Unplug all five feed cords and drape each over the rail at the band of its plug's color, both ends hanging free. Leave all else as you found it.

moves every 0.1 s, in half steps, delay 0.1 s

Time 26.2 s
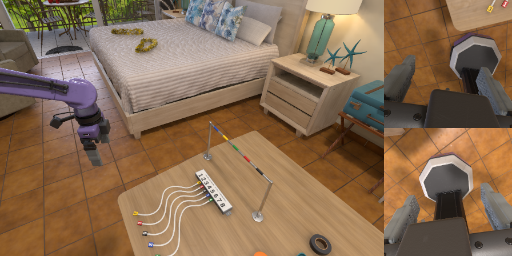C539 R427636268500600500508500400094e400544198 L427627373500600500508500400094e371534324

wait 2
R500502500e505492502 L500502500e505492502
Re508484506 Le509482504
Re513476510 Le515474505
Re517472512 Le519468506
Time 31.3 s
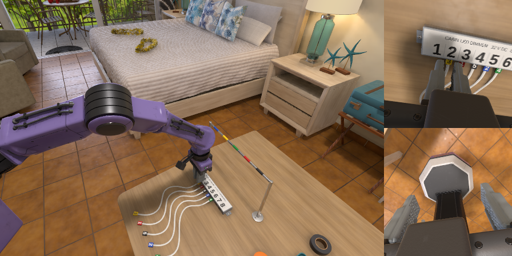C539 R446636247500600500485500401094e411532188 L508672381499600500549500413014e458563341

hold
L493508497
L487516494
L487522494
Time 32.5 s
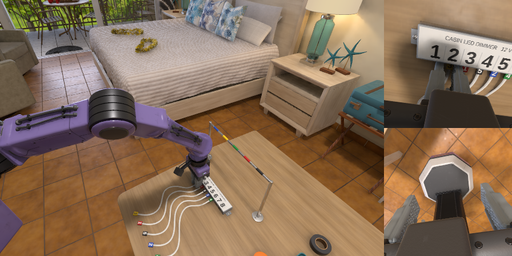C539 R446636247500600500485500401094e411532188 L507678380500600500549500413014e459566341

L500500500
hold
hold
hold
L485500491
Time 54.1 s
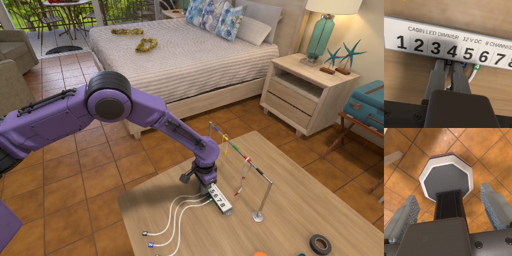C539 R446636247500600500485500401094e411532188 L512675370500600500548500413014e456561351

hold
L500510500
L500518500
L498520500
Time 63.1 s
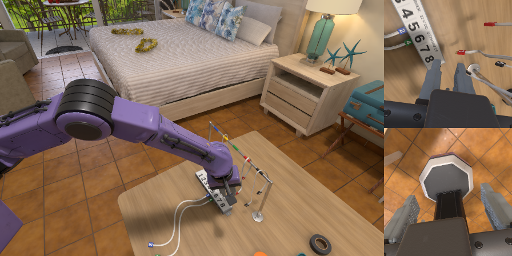C539 R446636247500600500485500401094e411532188 L533659357528595515596473494023e454555329

L462516517503538517500
L462514517503538517500
L462514517501540516500
L460514517501540516500
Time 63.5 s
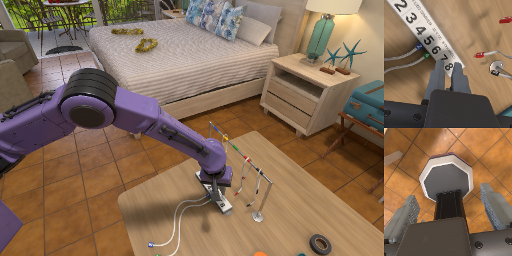C539 R446636247500600500485500401094e411532188 L526662360521597512594483470014e454553335

L460516517501540514500
L462516517501538514500
L466516516499538514500
L471518515499538514500
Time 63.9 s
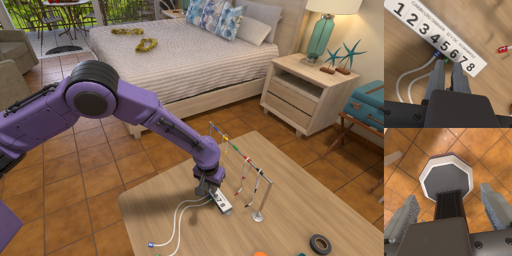C539 R446636247500600500485500401094e411532188 L519665364514599508584492447014e453552342

L478524510497540514500
L484528507497540514500
L491532504495540513500
L498532502495540513500
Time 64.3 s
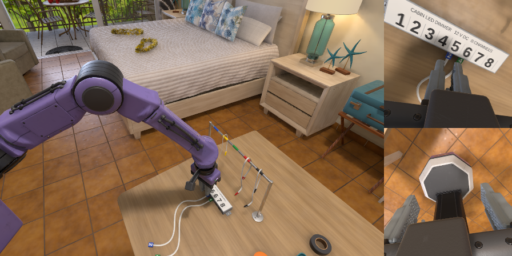C539 R446636247500600500485500401094e411532188 L515669365507600504568498427014e453554349

L500532502496536511500
L500528500496530509500
L500518500497520506500
hold
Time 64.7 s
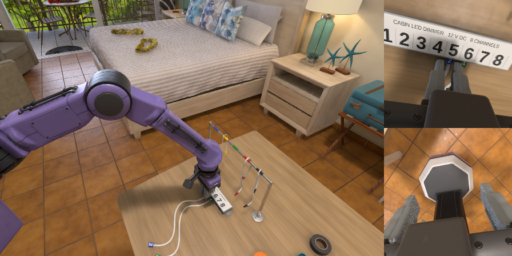C539 R446636247500600500485500401094e411532188 L515675366500600500551500414014e455561353

hold
hold
L498510498
L498518498
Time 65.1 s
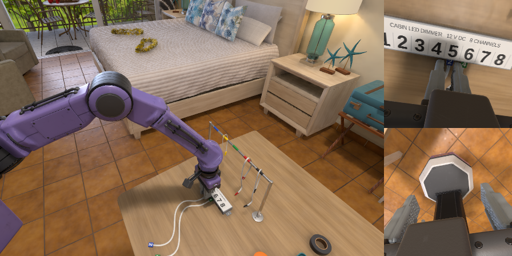C539 R446636247500600500485500401094e411532188 L515675366500600500549500413014e455562354

L498520500
L502512500
hold
L500502500500500498486
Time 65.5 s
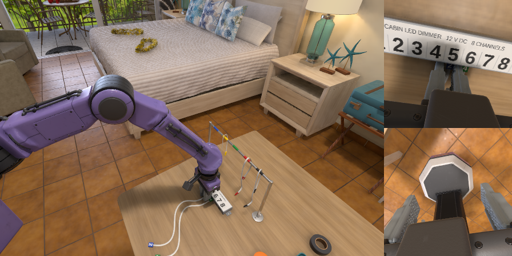C539 R446636247500600500485500401094e411532188 L515679366500600500549500413014e456564354

L500500498
hold
hold
L485498491
L471492482500498500500
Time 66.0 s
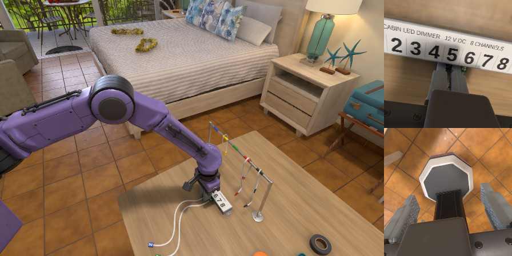C539 R446636247500600500485500401094e411532188 L515679365501600500549500413009e456564354

L460464474500488500500
L460430472502476498500
L463400471503466496500
L465384471503462494500
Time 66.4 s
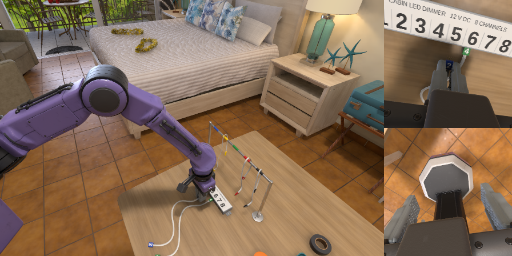C539 R446636247500600500485500401094e411532188 L509673362502600501555500416009e453556351

L465376471501458494500
L465374471501458494500
L463374471501456494500
L465374471501458494500
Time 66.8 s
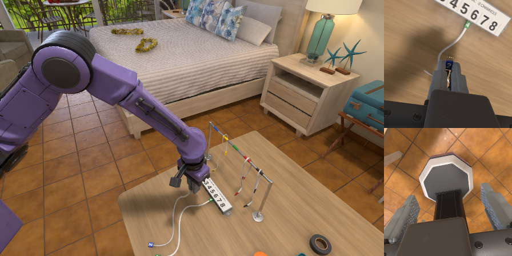C539 R446636247500600500485500401094e411532188 L503652357506600503574498432009e442537343

L468372478499456494500
L472370485499458492500
L478368498499458492500
L486368510500460490500
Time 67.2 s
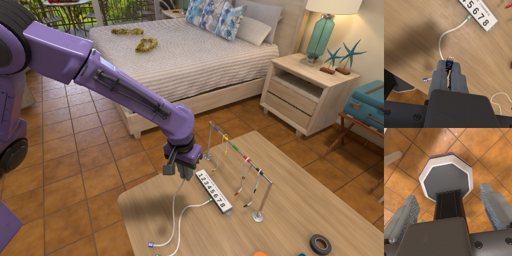C539 R446636247500600500485500401094e411532188 L497631352509599505587494452009e426524333

L495370528500460490500
L503374541500462488500
L512380557500466488500
L520386569500470488500
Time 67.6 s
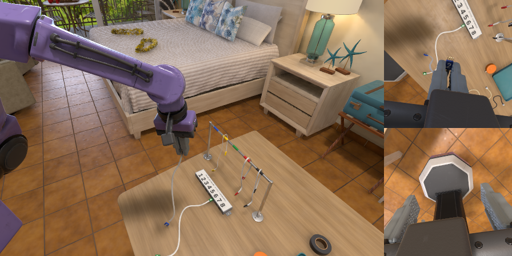C539 R446636247500600500485500401094e411532188 L495605356515598508597487478009e413518328

L524394580500474488500
L529398585501476486500e512502514
L530402589503476486500e523506506
L531402587503476486500e533510510
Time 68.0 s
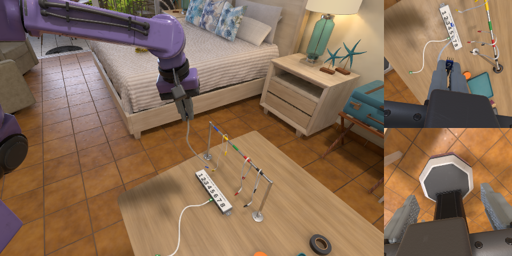C539 R446636247500600500485500401094e411532188 L499584370522597511598479495009e411517331

L531402587501476486500e532510526
L533402587501478484500
L536406592501478482500
L541412595502478478500
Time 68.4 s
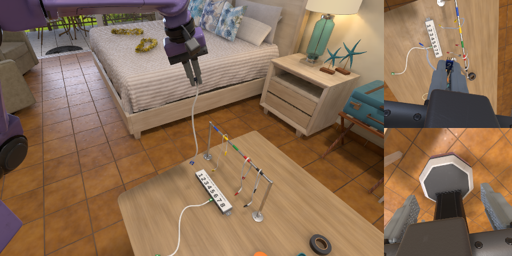C539 R446636247500600500485500401094e411532188 L505566386528595515595470510009e417519335

L553424597505478472500
L565438598509478465500
L575460591511480461500
L578482584512484457500
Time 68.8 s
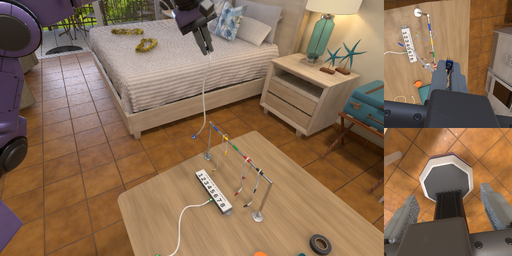C539 R446636247500600500485500401094e411532188 L514552403540589522587456522009e424523346

L577510577512486457500
L570534570512488459500
L546574547509492471500
L522606524505496485500
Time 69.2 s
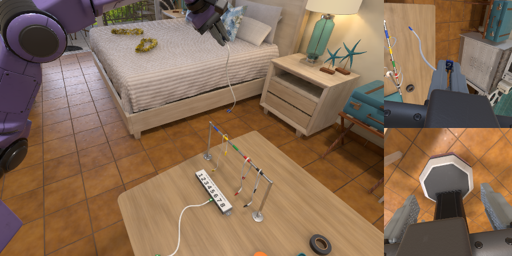C539 R446636247500600500485500401094e411532188 L527552418558575532571435526009e429528352

L501628504501498496500
L491634494498500502500
L485636491497500506500
L485632491497500507500
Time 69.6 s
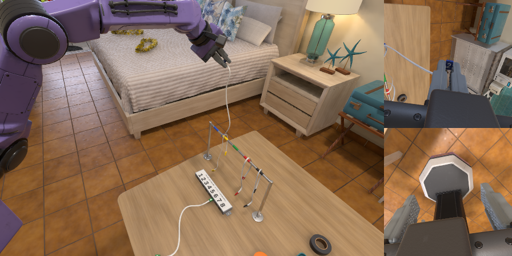C539 R446636247500600500485500401094e411532188 L529573421562571534566430527009e430528350

L487618494
L491598494497500504500
L493560495
L496526497
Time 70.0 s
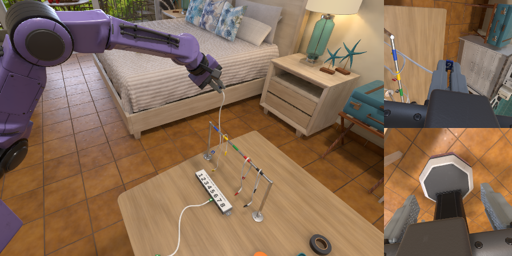C539 R446636247500600500485500401094e411532188 L527595420559574533569433528009e431529352

hold
L500500500500500502500
L500500500
hold
